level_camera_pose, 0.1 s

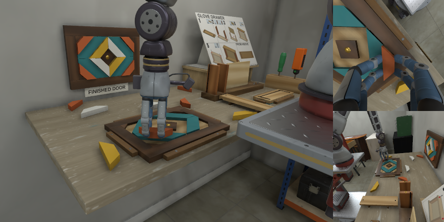R -21 236 511, 0 100 0, -4 0 -100, 23, tips 18 -19 147, 18 20 147, -18 19 146, -18 -19 146. Camera 287, 1 34 94, 100 -4 0
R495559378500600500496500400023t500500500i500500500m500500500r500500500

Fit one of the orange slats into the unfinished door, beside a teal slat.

R494560378500600499494499400008t500508497i500488496m500490497r500509497
